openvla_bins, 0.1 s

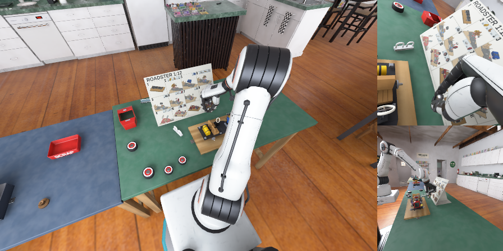R 122 -103 910, 0 61 79, -95 -25 19, 0, tips 21 50 177, 23 79 179, 9 63 93, -14 58 83, -31 58 75. Base. Camera 733, 0 -61 -79

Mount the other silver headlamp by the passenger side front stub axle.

133 119 113 127 133 135 0 128 128 128 128 128 128 128 128 128 127 128 127 128 128 128 128 128 128
